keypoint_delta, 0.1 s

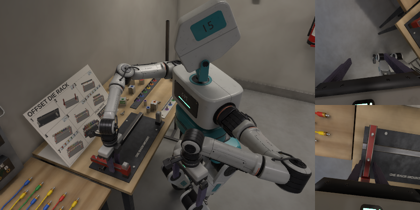R -216 953 711, -1 100 0, 40 1 92, 40. L 100 811 502, 0 100 0, -55 0 84, 128. Base. Camera 1004, -1 63 77, 100 1 0

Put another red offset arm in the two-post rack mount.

R500493501 L500500500 B500500500
